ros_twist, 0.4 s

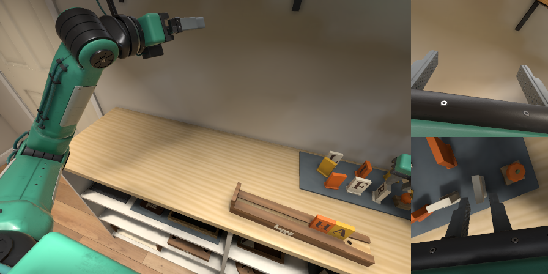R 648 -396 115, 33 -8 -94, -22 -97 0, 27. L 577 259 494, 93 -35 -7, -31 -90 32, 110. Base. Camera 134 30 593, 70 27 -66, 35 -94 0

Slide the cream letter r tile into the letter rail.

right_twist: {linear: {x: 0.005, y: 0.002, z: -0.022}, angular: {x: 0.00, y: 0.00, z: 0.00}}
right_gripper: {position: 0.027}
left_twist: {linear: {x: -0.001, y: 0.000, z: 0.000}, angular: {x: 0.00, y: 0.00, z: 0.00}}
left_gripper: {position: 0.110}
cmd_vel: {linear: {x: 0.000, y: 0.000}, angular: {z: 0.000}}
